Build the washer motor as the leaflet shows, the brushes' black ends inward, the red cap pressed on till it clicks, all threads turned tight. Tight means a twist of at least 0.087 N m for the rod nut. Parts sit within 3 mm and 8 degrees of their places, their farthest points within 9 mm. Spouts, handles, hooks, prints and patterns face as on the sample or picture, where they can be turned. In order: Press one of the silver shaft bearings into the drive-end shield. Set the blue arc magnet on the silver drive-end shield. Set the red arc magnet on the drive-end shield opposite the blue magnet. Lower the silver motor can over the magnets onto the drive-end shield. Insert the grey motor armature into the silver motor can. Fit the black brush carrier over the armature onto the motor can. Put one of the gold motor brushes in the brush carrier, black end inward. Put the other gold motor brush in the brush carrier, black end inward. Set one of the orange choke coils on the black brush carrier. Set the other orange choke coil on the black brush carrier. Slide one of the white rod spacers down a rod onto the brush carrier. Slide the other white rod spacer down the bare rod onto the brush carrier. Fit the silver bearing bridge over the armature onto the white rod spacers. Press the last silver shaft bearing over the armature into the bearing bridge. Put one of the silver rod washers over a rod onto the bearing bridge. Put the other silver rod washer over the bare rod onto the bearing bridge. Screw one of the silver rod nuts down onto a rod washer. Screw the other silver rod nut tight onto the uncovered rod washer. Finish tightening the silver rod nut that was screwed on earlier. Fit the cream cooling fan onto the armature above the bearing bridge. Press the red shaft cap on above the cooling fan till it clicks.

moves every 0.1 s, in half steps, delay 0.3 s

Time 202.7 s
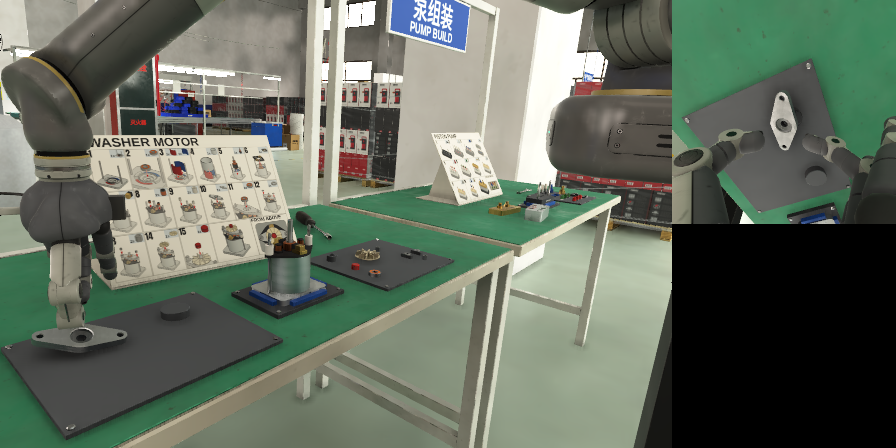C514 R418570389500600500464500593046t500464658i530625657m500533660r470619662e503451376

R502504500505498510500
R502508500511496519500
R504510496513494523500
R504514498513494523500
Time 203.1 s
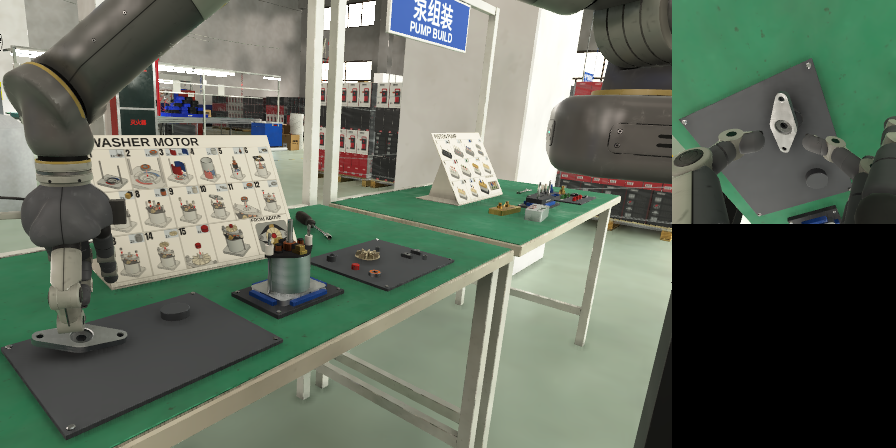C514 R418571389500600500464500593046t500464658i530625657m500533660r470619662e503452377

R504516500513494523500
R504516498511494521500
R502514498507496514500
R500514500
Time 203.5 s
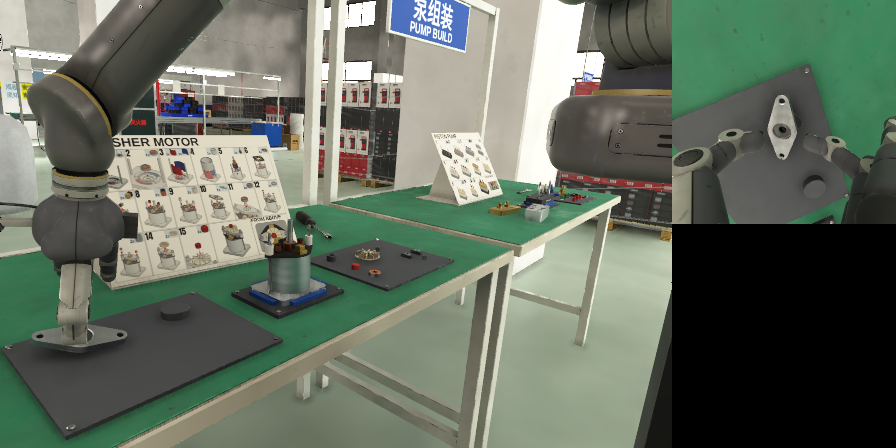C514 R419574389484598508462486591046t500464658i530625657m500533660r470619662e506445369

R500514502
R502512500
R502508500
R500504500
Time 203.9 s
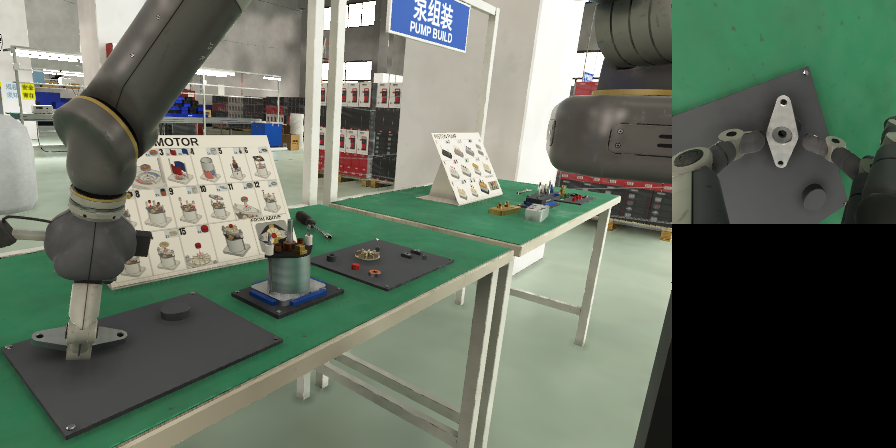C514 R419577389474596513461477589046t500464658i530625657m500533660r470619662e507443365

hold
hold
Rt500503500m500495500
R500500500
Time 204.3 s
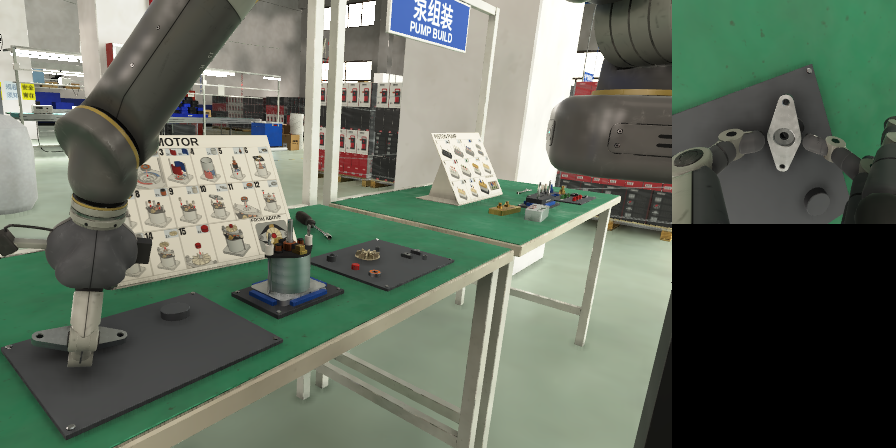C514 R419579389474596513461477589046t500464658i530625657m500533660r470619662e507445365

Rm500495500
Rt500506500m500495500
Rm500495500
Rt500505500m500495500
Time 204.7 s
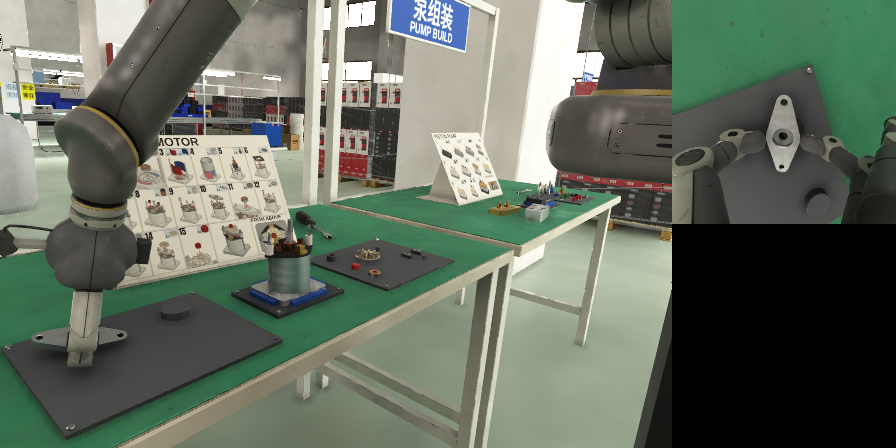C514 R419579389474596513461477589040t500466658i530625657m500529660r470619662e507445365

Rt500504500m500495500
Rm500500499
Rt500504499
Rt500501499i500499501m500495498r500505495
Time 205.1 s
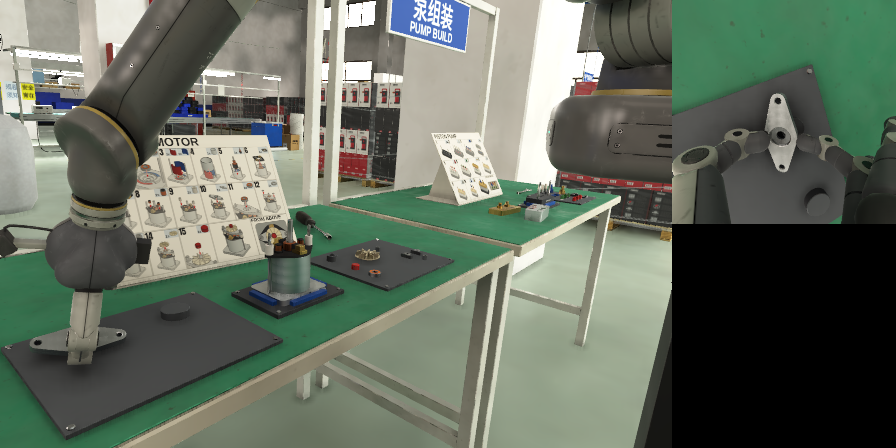C514 R419579388474596513461477589031t500471658i530625657m500525661r470619662e507445365

Rt500503498i500494505m500489496r500502498
Rt500504497i500493506m500486495r500498502
Rt500503498i500493506m500491496r500495504
R500502500t500501499i500492506m500496498r500494504
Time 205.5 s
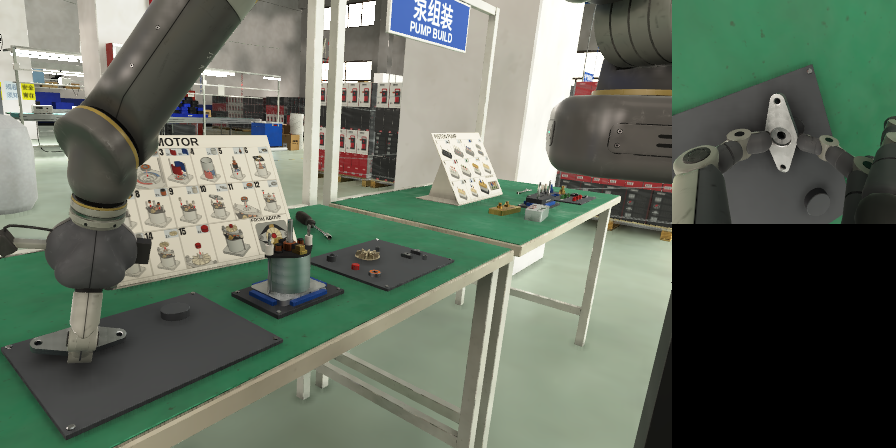C514 R419579388474596513461477589029t500473658i530625657m500525660r470619662e507445365

Rt500503500i500492506m500498500r500494505
Rt500502501i500492506m500500502r500494504
Rt500503500i500492505m500498501r500493505
Rt500503500i500493504m500498501
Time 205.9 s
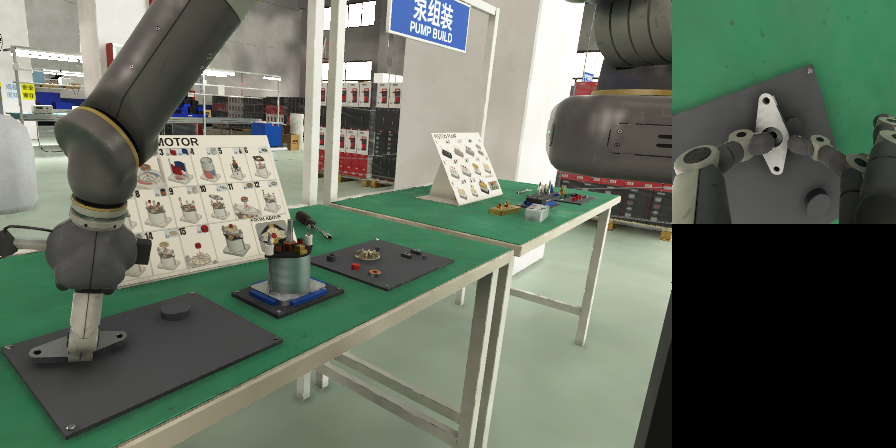C514 R419579389474596513461477589015t500476656i530615665m500514656r470612667e507445365

Rt500499501i500500499m500503501r500501499
R500498500t500491502i500512492m500513502r500507495
Rt500486502i500517487m500519502r500516488
Rt500486502i500514489m500517502r500518486
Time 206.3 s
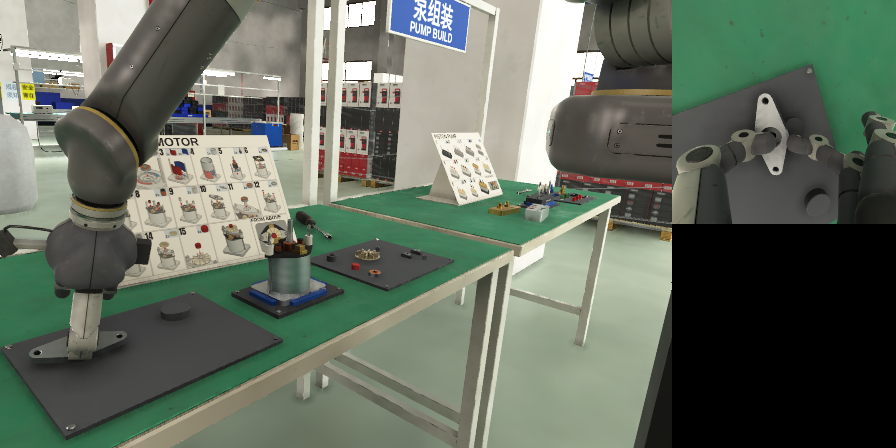C514 R419579389474596513461477589011t500479656i530606671m500513658r470606672e507445365

Rt500487502i500507494r500513490
Rt500490501i500503497r500508493
Rt500491502
Rt500495501i500503497
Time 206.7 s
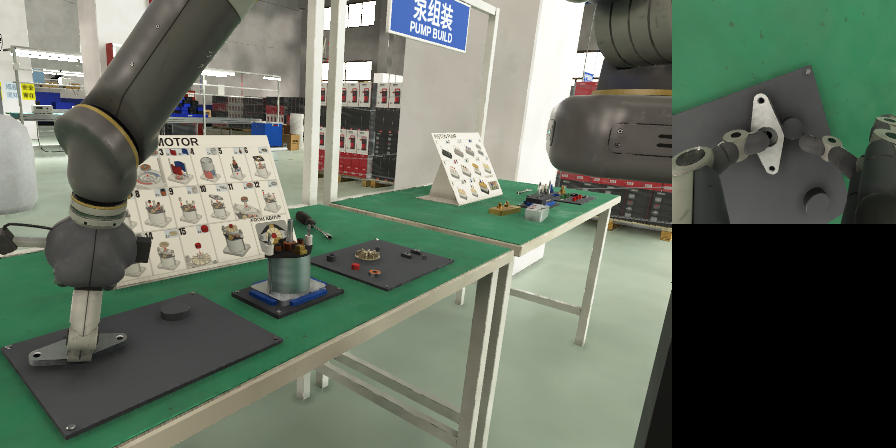C514 R419579389474596513461477589039t500468658i530619662m500531660r470619662e507445365

Rt500497501
R502500500
R502488500t500499501
R500474500
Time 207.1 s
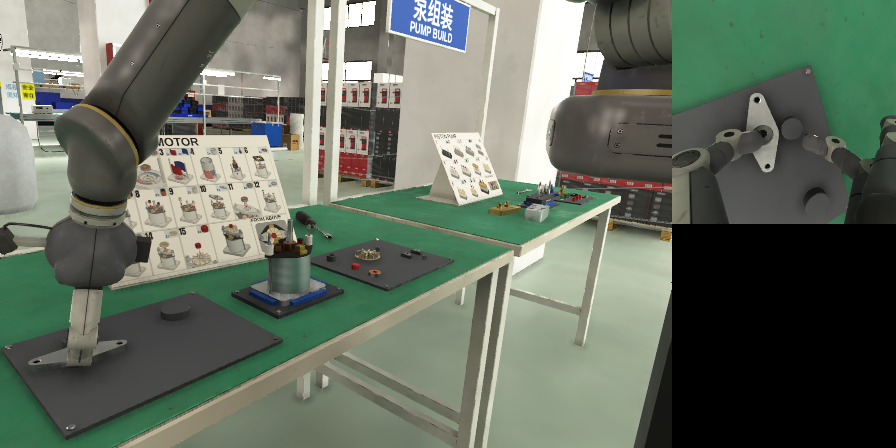C514 R419579389474596513461477589048t500462658i530623658m500533660r470624657e507444365

R500466500t500502500
R500468500t500503500
R500480500
hold
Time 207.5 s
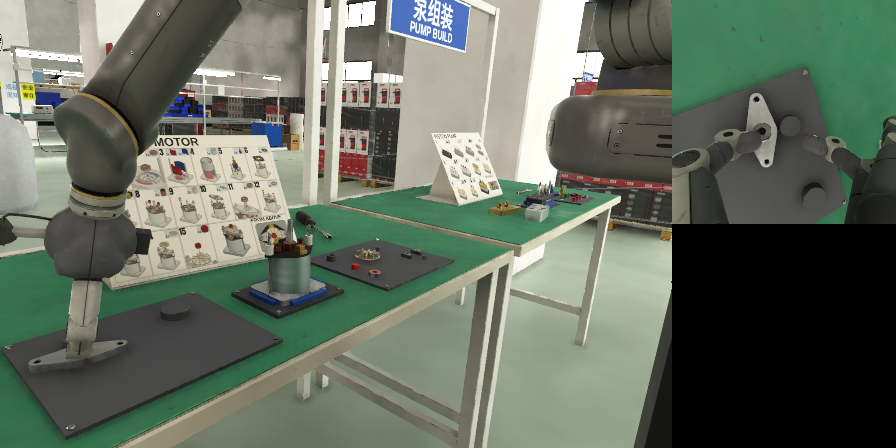C514 R419575389474596513461477589049t500461658i530624657m500533660r470625657e508442365

hold
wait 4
R507506486495494490500
R514510469491488480500e492516508
R516512465491488476500e489522515
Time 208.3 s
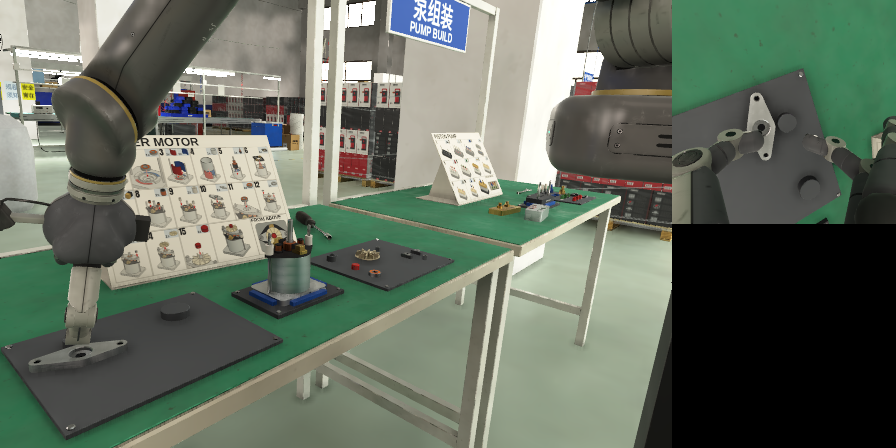C514 R419571389474596513461477589047t500463658i530624657m500533660r470625657e509439365

R518514465491488476500e487526517
R516512467491486476500
R516514467491488476500
R513516477493494486500
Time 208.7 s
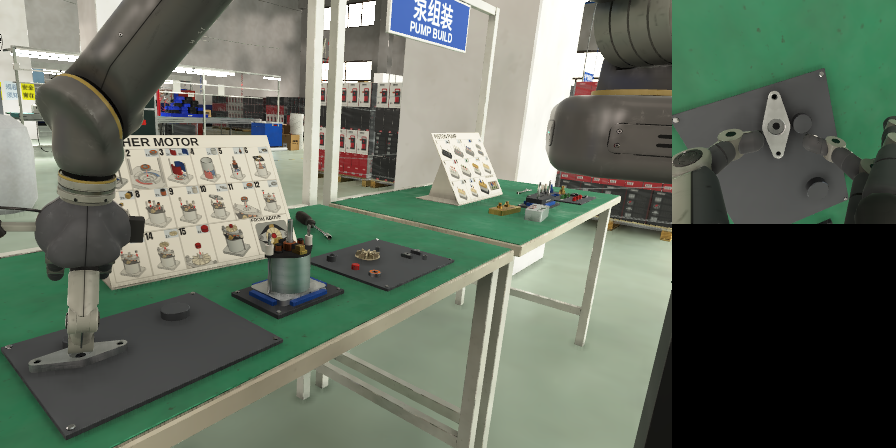C514 R422573383485599507453486587047t500463658i530624657m500533660r470625657e507442367

R509520485
R506516494
R502516498500500500500
R500514500
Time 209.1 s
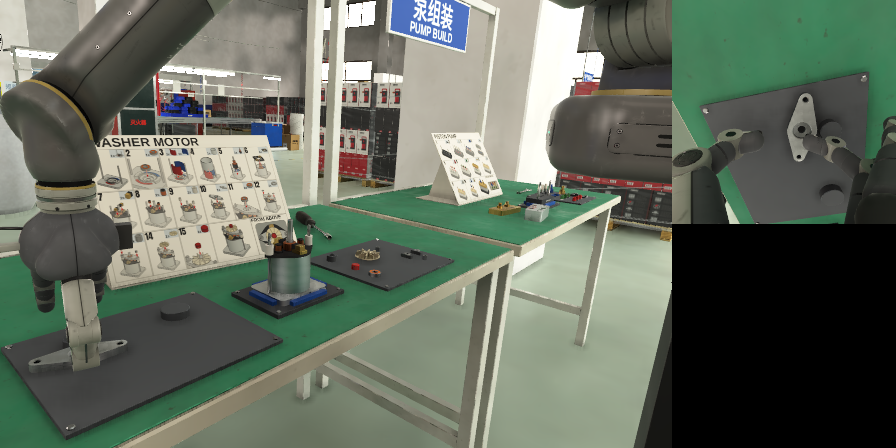C514 R425577376499600500445499584047t500463658i530624657m500533660r470625657e505448369

R500510500
R500506500
hold
R500502500
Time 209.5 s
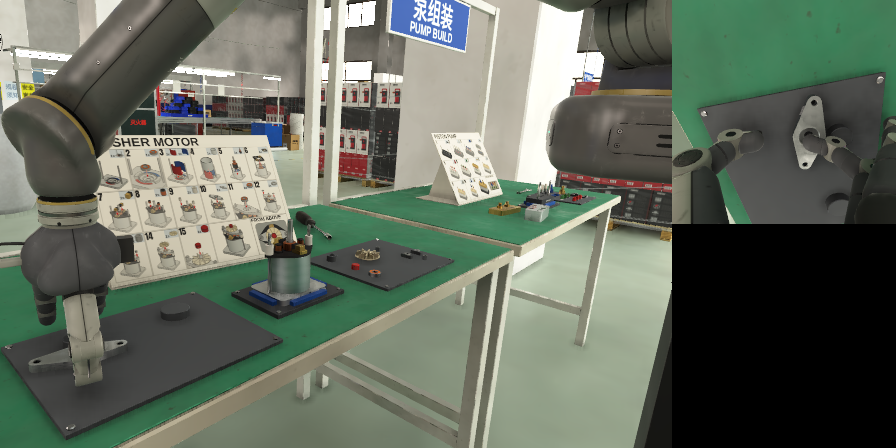C514 R426581375500600500445500583047t500463658i530624657m500533660r470625657e504451369

R502500498
R506500494
R507500490
R509500487
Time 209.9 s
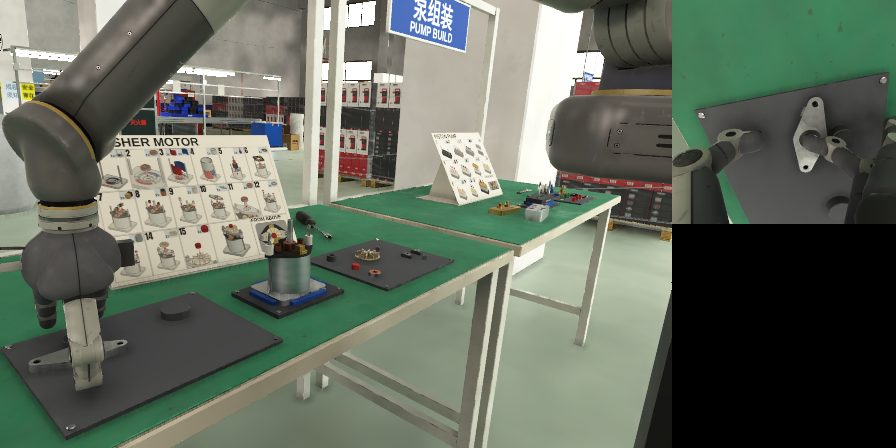C514 R426581375499600500445500583047t500463658i530624657m500533660r470625657e504452369

R509498485
R511498483
R511500485
R509500487t500501499
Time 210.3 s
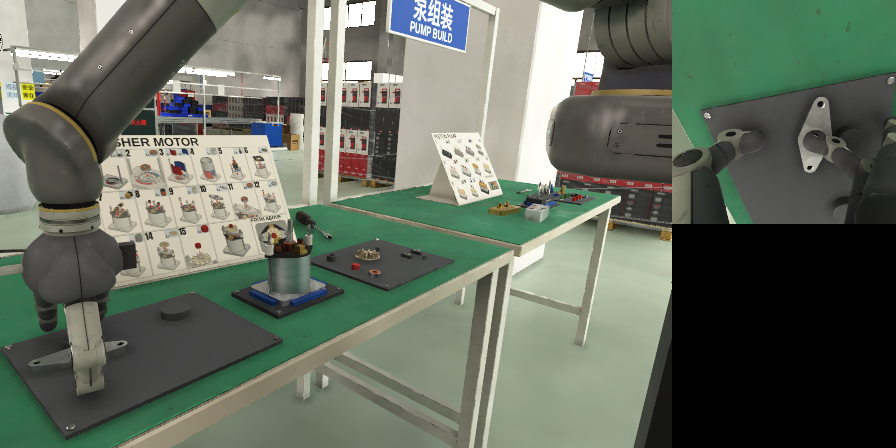C514 R427582373499600500445499583047t500463658i530624657m500534660r470625657e505451368

R507500488
R507500490m500500499
hold
R502494500
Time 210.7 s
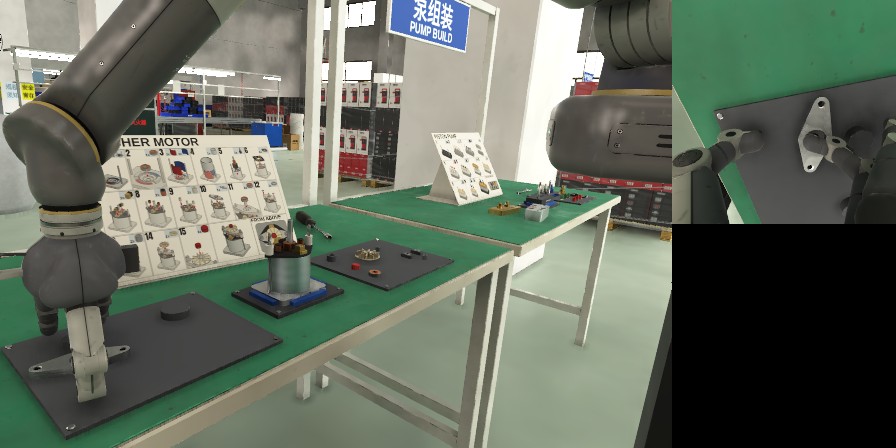C514 R429581370499600500445499583047t500464658i530624657m500534660r470625657e506449366

R498488502
R496482504
R494480508
R491480517
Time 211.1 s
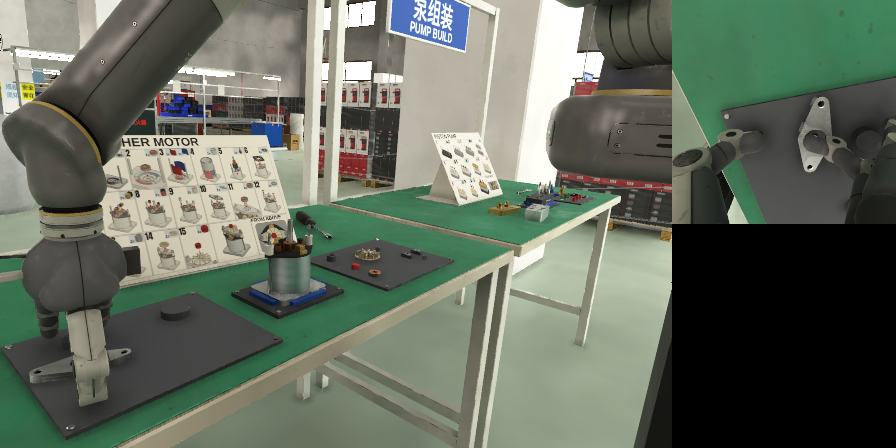C514 R430581369499600500445499583046t500464658i530624657m500534660r470625657e506448365

R485480525
R482484527
R483488523
R489494519
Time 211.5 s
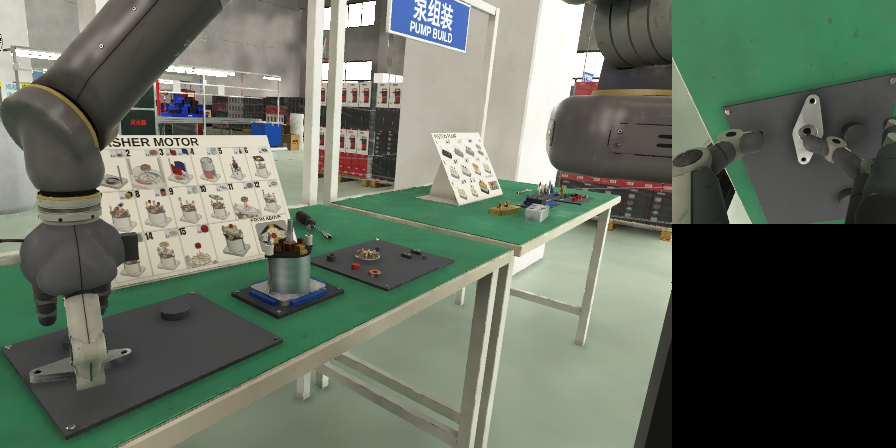C514 R429577371499600500445499583046t500464658i530624657m500534660r470625657e507446366

R493496512
hold
hold
hold
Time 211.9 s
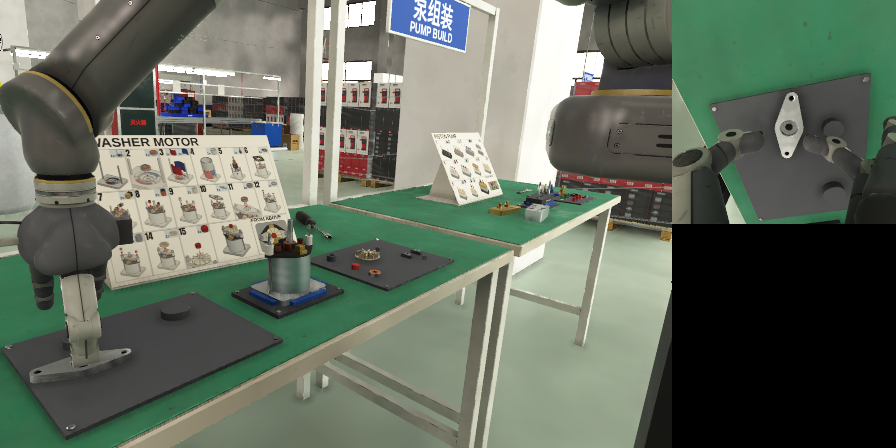C514 R426574376499600500445500583046t500464658i530624657m500534660r470625657e505446369

R500508502
R498514504
R498520506500500498500
R496522504
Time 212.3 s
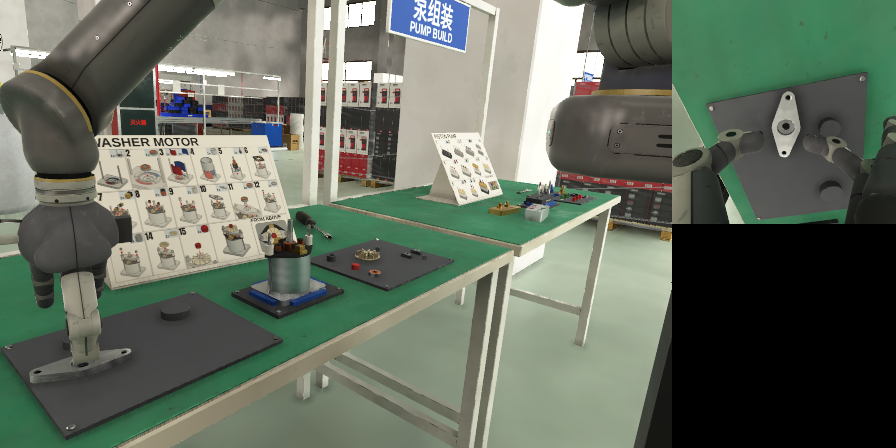C514 R425574376499600500445500583046t500464658i530624657m500534660r470625657e505447370

R498522504500502500500
R500518502
R500510500
R500506500
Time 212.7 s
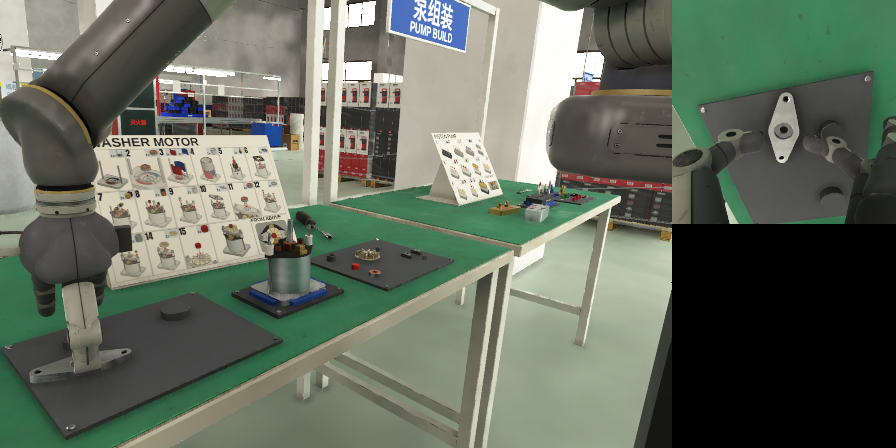C514 R425578377500600500445500583046t500464658i530624657m500534660r470625657e504451371

hold
hold
Rt500503500m500496500
R500502500t500504500
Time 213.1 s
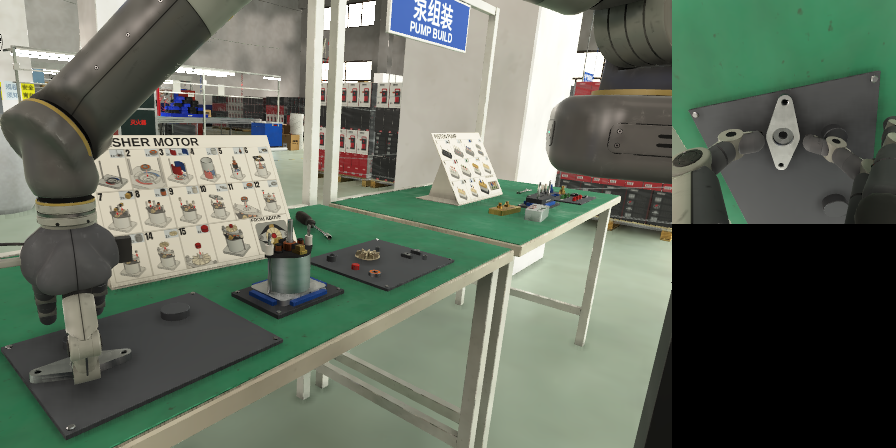C514 R425581377500600500446500584046t500464658i530624657m500534660r470625657e504453371

Rt500503500m500496500
Rt500506500m500496500
Rm500496500
Rt500505500m500496500
Rt500500499m500499500
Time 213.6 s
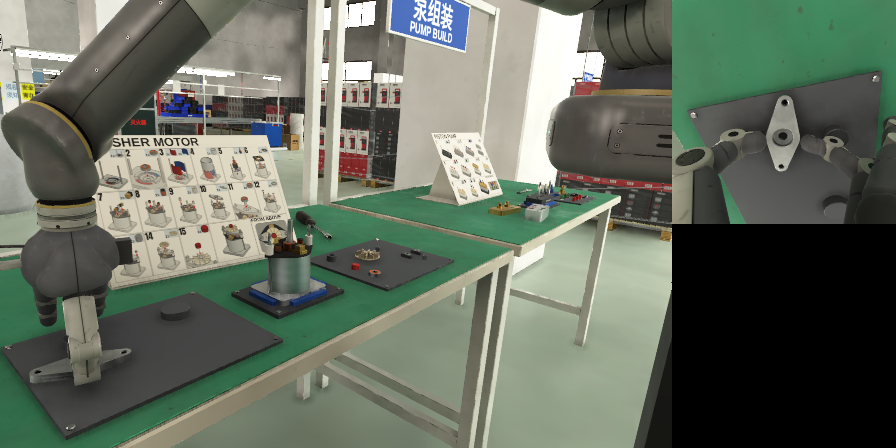C514 R425582377500600500446500584040t500467658i530624657m500530659r470625657e504453371

Rt500503498i500496503m500494498r500497503
Rt500505497i500493506m500489495r500493506
Rt500507497i500493506m500487495r500493506
Rt500508497i500492506m500487495r500492506
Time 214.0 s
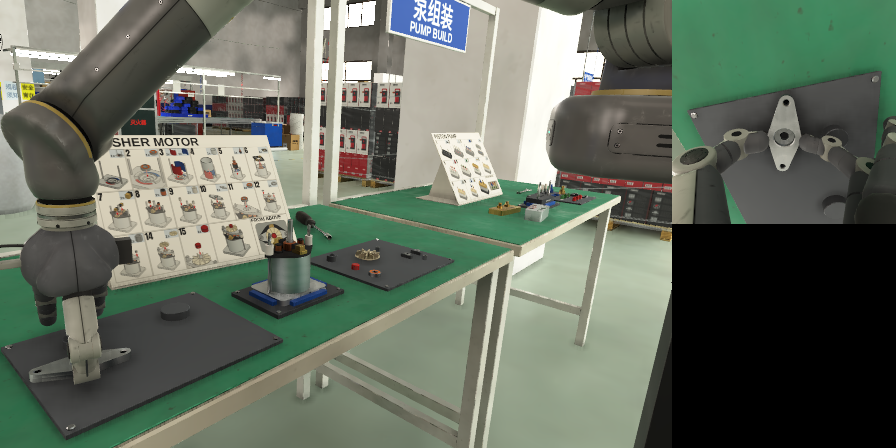C514 R425581377500600500446500584036t500470658i530624657m500529660r470625657e504453371

Ri500492506r500492506
Ri500492506r500492506
Ri500492505r500492505
Ri500492505r500492505
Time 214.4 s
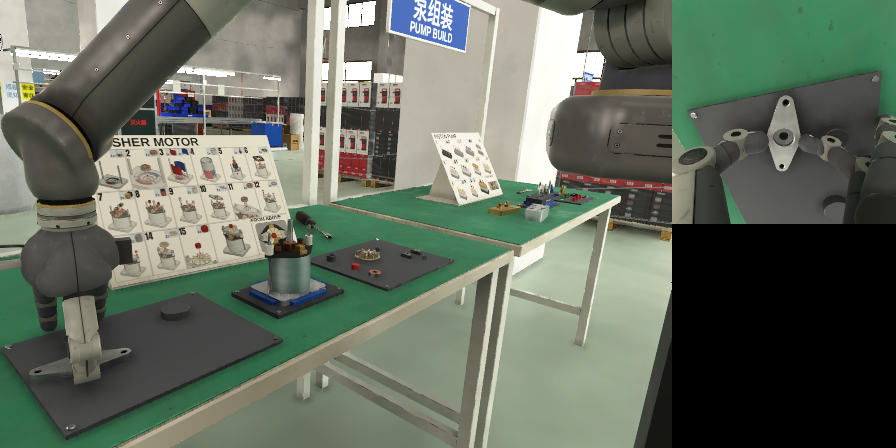C514 R425581377500600500446500584035t500469658i530617663m500528660r470618663e504453371

Ri500492505r500492505
R502494500i500492505r500492505
R502484500
R502466500i500493504
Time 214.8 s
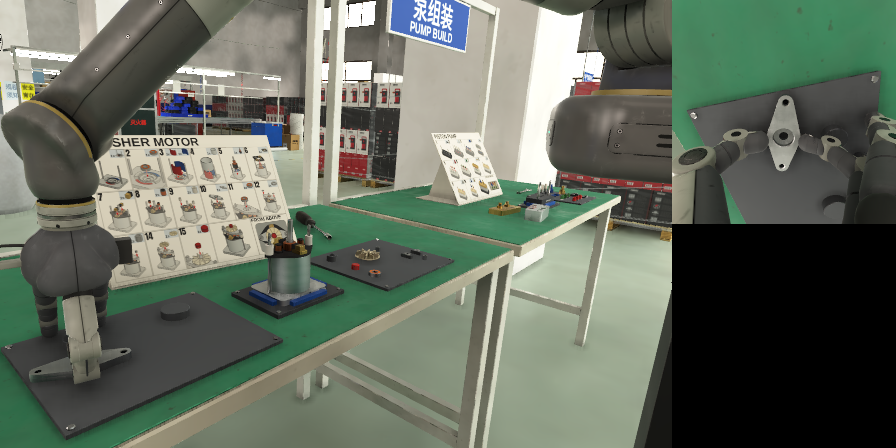C514 R425581378500600500446500584035t500469658i530609669m500528660r470609669e504453371

R502446502500498500500
R504424506500496500500i500497501r500498501
R509412512500494498500
R515406519500494498500i500498501
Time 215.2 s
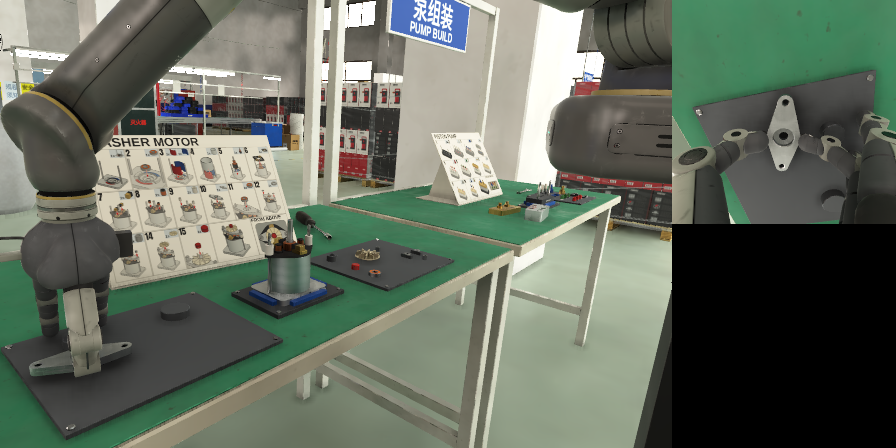C514 R425578377500600500446500584035t500469658i530601674m500528660r470602674e504450370

R524406527500494498500i500497501r500498501
R532410536498494498500
R541418548500494498500
R549432557500494498500
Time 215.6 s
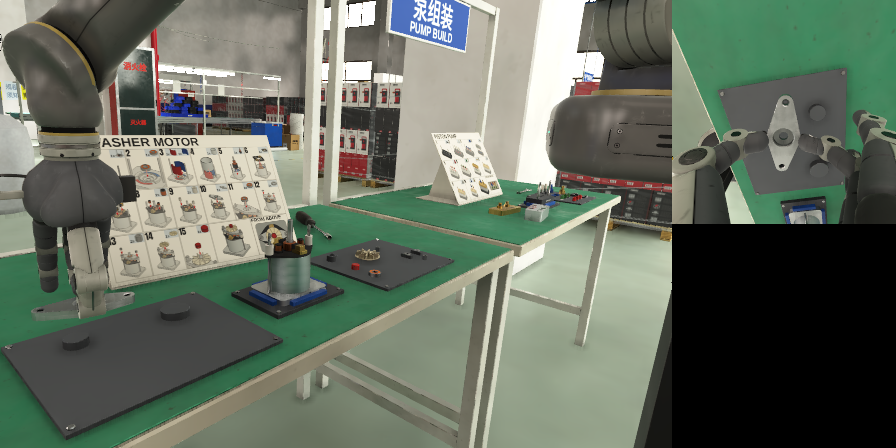C514 R427560380500600500442499582035t500469658i530598675m500528660r470600674e508435371

R556444563500494498500
R560458571500492498500e536444526
R562470577500492498500e532450530
R564482576500494498500
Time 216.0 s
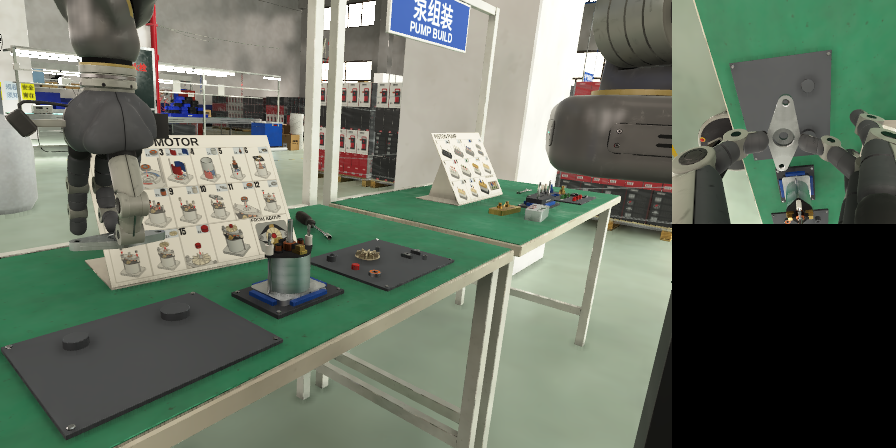C514 R435542390500600500439500579035t500469658i530595676m500528660r470599675e516417376

R564490576500494498500
R567498578500494498500
R567500578500494498500
R567502578502494498500
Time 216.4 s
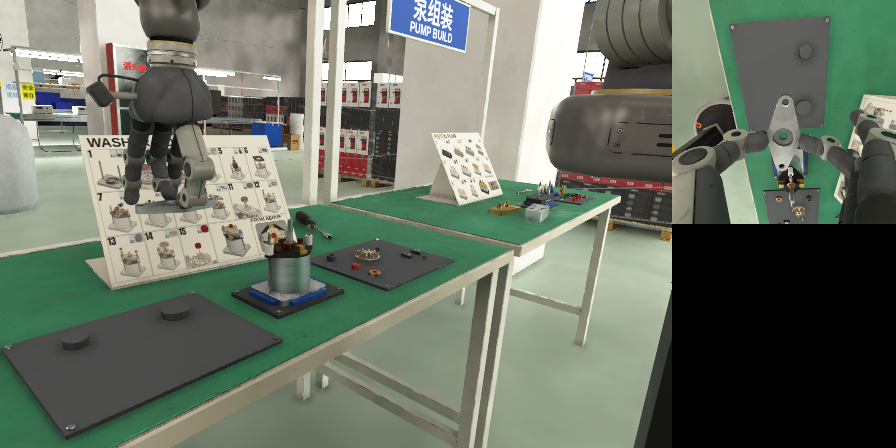C514 R449535406500600499434500575035t500469658i530595676m500528660r470599675e524405383

R567504578502494500500
R566506576500494500500
R564510576500494498500
R560518569500494498500
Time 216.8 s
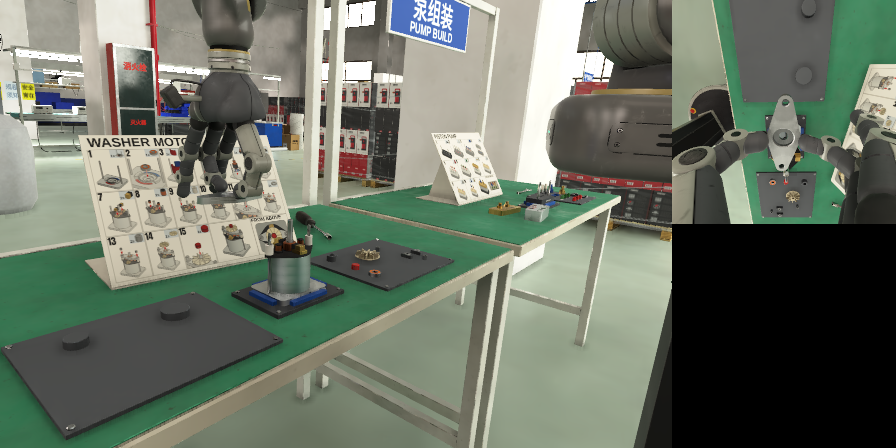C514 R464535423500600500431501572035t500469658i530595676m500528660r470599675e529399393

R551524557
R534532538
R517536521500498500500
R504530508
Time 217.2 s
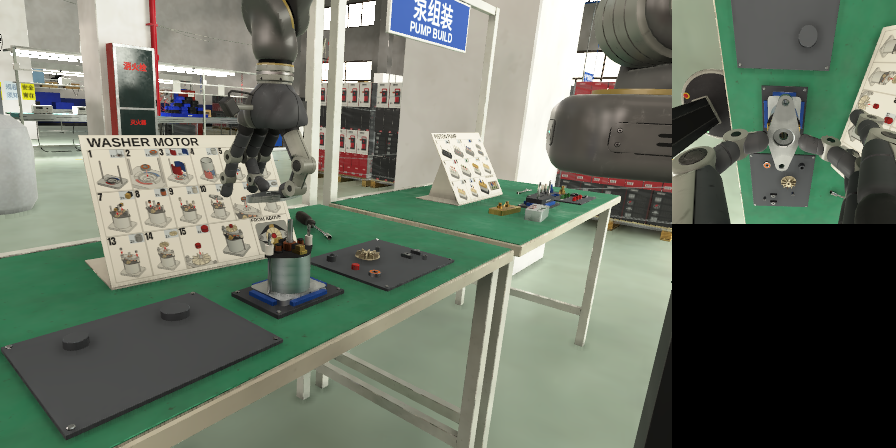C514 R478537439500600499427501569035t500469658i530595676m500528660r470599675e533396402

R502518500
R500506500
R500502500
R500500500
